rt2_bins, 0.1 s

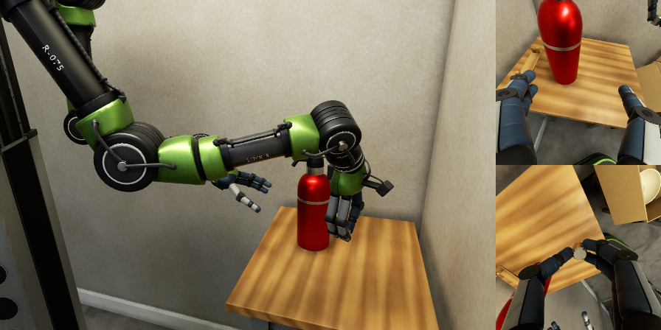R 629 -257 976, -2 -2 -100, -81 -58 2, 13, tips 0 -15 145, 12 14 146, -12 14 146. L 510 16 944, 79 -35 -50, -40 -92 0, 124, tips 0 71 145, 12 -70 147, -12 -70 147. Base. Camera 337 -806 1333, 16 93 -33, 98 -18 -4

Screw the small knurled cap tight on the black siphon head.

0 129 146 140 127 129 154 255 128 128 128 128 128 128 128 128 128 138 128 124 126 124 134 4 128 128 128 128 128 128 128 128 128 128 128 128
